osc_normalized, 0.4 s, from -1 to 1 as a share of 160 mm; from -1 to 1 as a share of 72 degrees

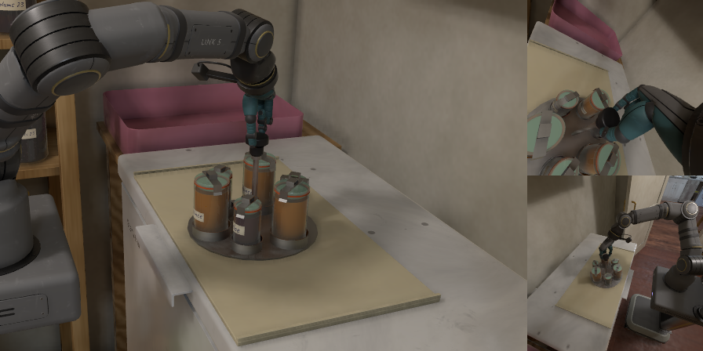R 500 57 181, 0 -1 -100, 68 74 -1, 20, tips 12 17 104, 13 62 106, 6 37 56. Base. Camera 70 -927 562, 38 84 -39, 92 -39 5

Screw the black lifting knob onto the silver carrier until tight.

[-0.007, 0.001, -0.007, 0.005, 0.006, -0.577, 0.88, 0.000, 0.000, 0.000, 0.000, 0.000, 0.000, 0.000, 0.000, -0.009, 0.000, 0.000, 0.000]
